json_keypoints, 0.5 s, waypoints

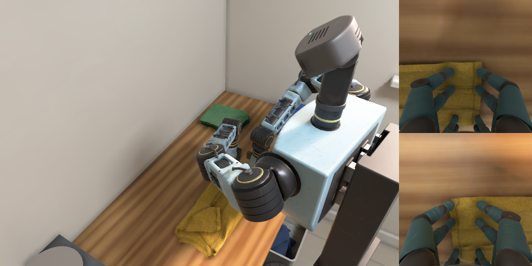R 315 -149 18, 1 0 -100, -21 98 0, 38, tips 19 -27 131, 19 27 131, -19 27 131, -19 -27 131. L 438 -120 20, 0 0 -100, 21 -98 0, 38, tips 19 27 131, 19 -27 131, -19 -27 131, -19 27 131. Base. Camera -160 620 987, 56 -53 -63, -71 -70 -4
{"right": {"points": [314.4, -149.7, 138.2, 321.2, -177.7, 18.1, 309.0, -121.1, 18.2], "thumb": [18.5, -26.8, 131.0], "index": [18.6, 27.3, 131.1], "middle": [-18.6, 26.8, 131.2], "ring": [-18.6, -27.2, 130.7]}, "left": {"points": [437.6, -119.8, 139.6, 443.7, -147.8, 19.6, 431.5, -91.2, 19.7], "thumb": [18.7, 27.1, 131.0], "index": [18.6, -27.0, 131.0], "middle": [-18.6, -26.8, 131.0], "ring": [-18.6, 26.7, 131.1]}, "base": [0.0, 0.0, 0.000]}

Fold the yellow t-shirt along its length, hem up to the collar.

{"right": {"points": [314.6, -150.0, 136.5, 321.2, -177.9, 16.5, 308.9, -121.4, 16.6], "thumb": [18.5, -27.8, 131.0], "index": [18.6, 26.3, 131.1], "middle": [-18.6, 27.5, 131.2], "ring": [-18.6, -26.2, 131.5]}, "left": {"points": [437.9, -119.5, 137.1, 444.0, -148.1, 17.0, 431.6, -90.5, 17.1], "thumb": [18.7, 27.9, 130.9], "index": [18.6, -27.2, 131.1], "middle": [-18.6, -27.0, 131.1], "ring": [-18.6, 27.1, 131.1]}}
